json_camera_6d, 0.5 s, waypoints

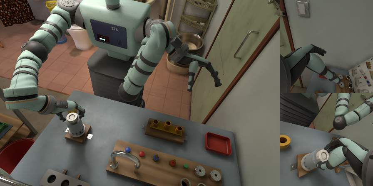R -266 93 619, -9 66 75, 91 -26 34, 47, tips 13 10 105, 18 70 106, 3 69 105. L 200 -22 490, 18 98 -4, -97 17 -19, 81, tips 13 10 103, 18 -89 104, 3 -89 105. Base. Camera 689, 9 -66 -75
{"right": {"position": [-0.266, 0.093, 0.619], "rotation": [-0.415, -0.707, 0.572, 0.905, -0.259, 0.338], "gripper": 0.047, "thumb": [0.013, 0.010, 0.105], "index": [0.018, 0.070, 0.106], "middle": [0.003, 0.069, 0.105]}, "left": {"position": [0.200, -0.022, 0.490], "rotation": [0.182, -0.074, -0.980, -0.966, 0.171, -0.192], "gripper": 0.081, "thumb": [0.013, 0.010, 0.103], "index": [0.018, -0.089, 0.104], "middle": [0.003, -0.089, 0.105]}, "base": [0.000, 0.000, 0.000]}

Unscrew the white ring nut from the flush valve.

{"right": {"position": [-0.267, 0.092, 0.619], "rotation": [0.591, -0.572, 0.569, 0.802, 0.493, -0.337], "gripper": 0.047, "thumb": [0.013, 0.010, 0.105], "index": [0.017, 0.069, 0.105], "middle": [0.004, 0.069, 0.105]}, "left": {"position": [0.199, -0.023, 0.490], "rotation": [0.181, -0.075, -0.981, -0.966, 0.173, -0.192], "gripper": 0.081, "thumb": [0.013, 0.010, 0.103], "index": [0.018, -0.089, 0.104], "middle": [0.003, -0.089, 0.105]}, "base": [0.000, 0.000, 0.000]}
